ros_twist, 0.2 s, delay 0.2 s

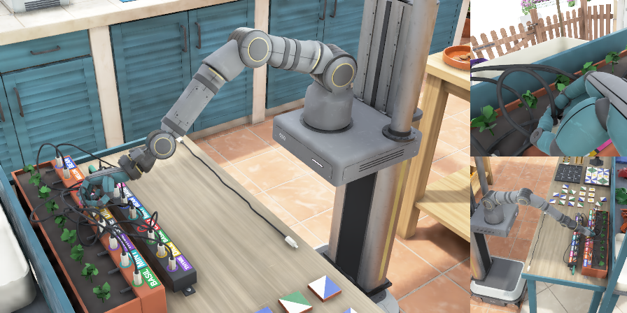R 751 28 106, 63 55 -55, 67 -75 2, 0, tips 18 34 86, 17 41 88, 6 37 55. Base. Camera 954 982 841, -44 -72 -54, -85 52 0

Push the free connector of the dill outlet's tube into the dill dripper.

twist: {linear: {x: -0.001, y: 0.003, z: 0.009}, angular: {x: 0.00, y: 0.00, z: 0.00}}
gripper: {position: 0.000}
thumb: {thumb_x: 0.000, thumb_y: -0.007, thumb_z: 0.000}
index: {index_x: 0.000, index_y: 0.000, index_z: 0.000}
middle: {middle_x: 0.000, middle_y: -0.005, middle_z: 0.012}
cmd_vel: {linear: {x: 0.000, y: 0.000}, angular: {z: 0.00}}
